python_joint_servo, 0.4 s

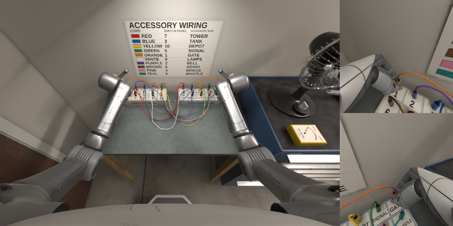R joints 26 13 -8 83 -3 -64 72, 768 -293 94, 36 35 -86, 70 -72 0, 0, tips 17 39 135, 17 62 136, 7 48 69, -11 46 61. L joints 27 14 -13 83 -4 -65 77, 768 263 92, 35 -35 -87, -70 -71 0, 0, tips 16 -38 135, 17 -62 137, 7 -48 69, -11 -46 61. Torso joints 855. Base. Head 0 54. Camera 129 0 703, 58 0 -82, 0 -100 0
right.servo_j([0.457, 0.228, -0.131, 1.443, -0.058, -1.109, 1.256])
right.gripper.move(0.000)
right.move_thumb(0.017, 0.039, 0.135)
right.move_index(0.017, 0.062, 0.136)
right.move_middle(0.007, 0.048, 0.069)
right.move_ring(-0.011, 0.046, 0.061)
left.servo_j([0.467, 0.236, -0.222, 1.443, -0.074, -1.129, 1.347])
left.gripper.move(0.000)
left.move_thumb(0.016, -0.038, 0.135)
left.move_index(0.017, -0.062, 0.137)
left.move_middle(0.007, -0.048, 0.069)
left.move_ring(-0.011, -0.046, 0.061)
torso.move(0.855)
base.move(0.000, 0.000, 0.000)
head.move(0.002, 0.949)

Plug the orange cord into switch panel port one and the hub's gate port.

right.servo_j([0.454, 0.225, -0.132, 1.442, -0.061, -1.105, 1.258])
right.move_thumb(0.021, 0.048, 0.133)
right.move_index(0.019, 0.052, 0.133)
right.move_middle(0.007, 0.048, 0.068)
left.servo_j([0.466, 0.235, -0.223, 1.440, -0.074, -1.126, 1.348])
left.move_thumb(0.021, -0.049, 0.132)
left.move_index(0.019, -0.050, 0.134)
head.move(0.004, 0.948)
